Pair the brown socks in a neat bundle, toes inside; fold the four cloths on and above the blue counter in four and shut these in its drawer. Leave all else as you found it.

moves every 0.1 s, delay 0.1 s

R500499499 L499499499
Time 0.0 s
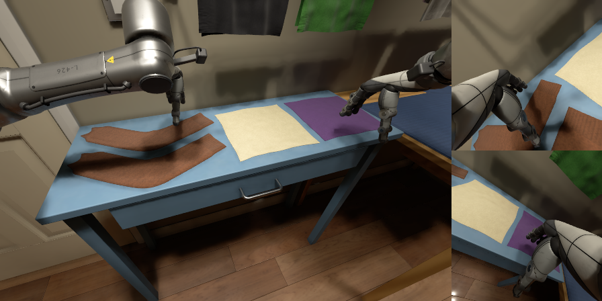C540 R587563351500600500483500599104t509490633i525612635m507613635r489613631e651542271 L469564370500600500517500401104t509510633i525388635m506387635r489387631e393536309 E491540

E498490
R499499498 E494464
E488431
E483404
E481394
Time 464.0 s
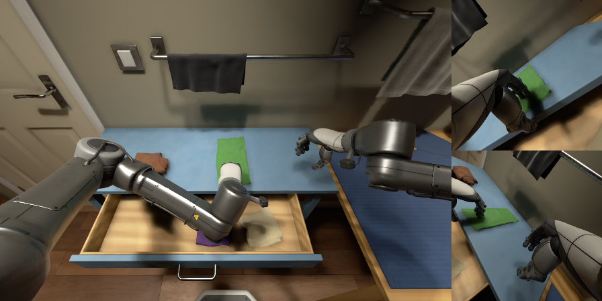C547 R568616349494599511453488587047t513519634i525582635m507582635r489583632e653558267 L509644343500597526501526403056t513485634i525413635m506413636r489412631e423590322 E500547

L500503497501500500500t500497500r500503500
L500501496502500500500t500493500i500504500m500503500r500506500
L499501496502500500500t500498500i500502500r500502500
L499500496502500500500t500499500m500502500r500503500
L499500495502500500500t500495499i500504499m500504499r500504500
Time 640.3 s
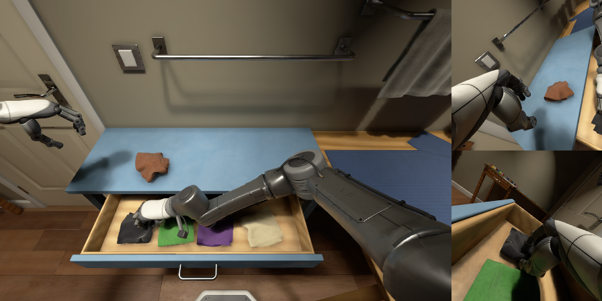C547 R434669315465594501406465502015t516537633i524567634m506570635r489567632e556599321 L391592347511599513438517424047t513481634i525418635m507418635r489417631e353520241 E500547

R502500499500500501500t499503499r500499500
R502500499500500502500t499501500m500499500
Rt499501500i500499500r500499500
R502499499500500501500t499501500m500499500
Rt499501500i500499500m500499500r500499500
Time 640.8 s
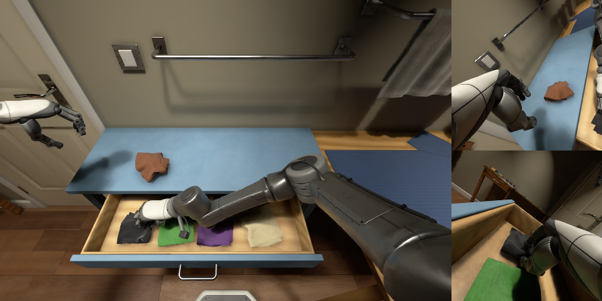C547 R435669315463593501407463502009t517541632i524565634m506568634r489565632e558601319 L391592347511599513438517424047t513481634i525418635m507418635r489417631e353520241 E500547

R502500499500500501500t499501500i500499500r500499500
Rt499501500m500499500r500499500
R502499499t499501500i500499500r500499500
R502499499t499501500i500499500m500499500r500499500
Rt499501500i500499500m500499500r500499500
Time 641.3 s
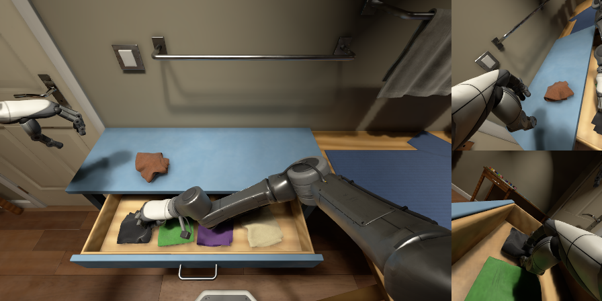C547 R435669315463593501407463502007t517542632i524564634m506567634r489564632e559602319 L391592347511599513438517424047t513481634i525418635m507418635r489417631e353520241 E500547

Rt499502500i500499500m500499500r500499500
Rt499502500i500499500m500499500r500499500
Rt499502500i500498500m500499500r500499500
Rt499502499m500498500r500498500
Rt499502499i500498500
Rt499502500i500498500r500498500
Rt499502500
Rt499503500i500498500m500499500
Rt500503499i500497500m500498500r500498500
Rt500503499i500496499
Rt500504499m500497500
Rt500504499r500499500
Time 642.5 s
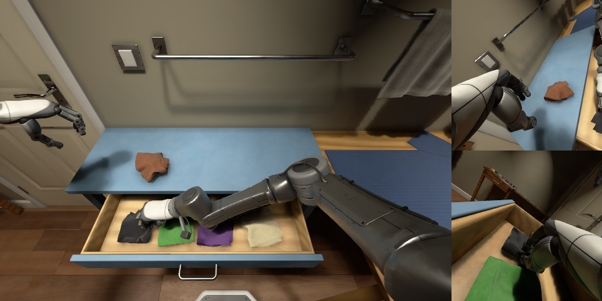C547 R435669315463593501407463502002t518544633i525561635m506563635r489559632e559603319 L391592347511599513438517424047t513481634i525418635m507418635r489417631e353520241 E500547

Rt500505499m500497499
Rt500505499i499496499r500498499
Rt500505498
Rt500505498i499495499
Rt500505498m500497499r500499500
Rt500506498
Rt500506498
Rt500506498
Rt500506498i500495498
Rt500506498
Rt500506498
Rt500506498
Rt500506498
Rt500506498
R499497499t500506498
R498495499t500506498
R496493499t500506498
